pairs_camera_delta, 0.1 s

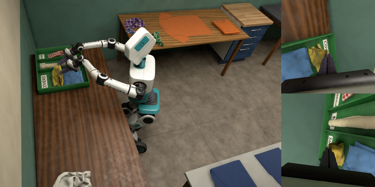R -756 -276 2061, -79 57 21, 49 40 77, 3. L -713 -184 1984, -85 41 32, -49 -40 -78, 3. Base. Camera 1606, 12 -66 -74

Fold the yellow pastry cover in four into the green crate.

R: position x=+16 y=+3 z=+13 rotation rx=+0.9 ry=+1.9 rz=-1.5 grip=+1 | L: position x=+16 y=+3 z=+13 rotation rx=+0.8 ry=+1.9 rz=-1.5 grip=-3 | base forward=+0 left=+0 turn_left=+0.0
